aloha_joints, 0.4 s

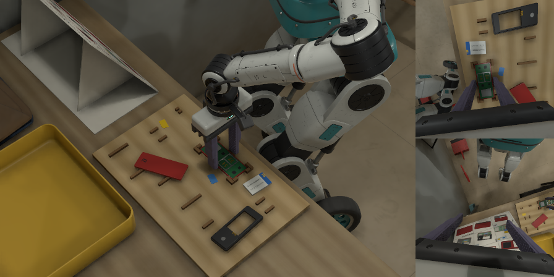R joints 112 19 -78 84 -70 110 -109, 436 -64 1094, 0 0 -100, 0 100 0, 128. L joints -38 117 15 122 95 -57 -20, 353 360 811, 0 1 -100, 89 45 0, 50. Torso joints 306. Camera 574 1240 2041, -13 -60 -79, -97 24 -3
[-0.672, 2.048, 0.258, 2.127, 1.664, -0.997, -0.350, 0.39, 1.948, 0.331, -1.366, 1.473, -1.228, 1.916, -1.901, 1.00, 0.306]

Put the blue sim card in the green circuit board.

[-0.631, 2.040, 0.257, 2.130, 1.688, -1.029, -0.382, 0.35, 1.948, 0.331, -1.365, 1.475, -1.227, 1.916, -1.900, 1.00, 0.306]
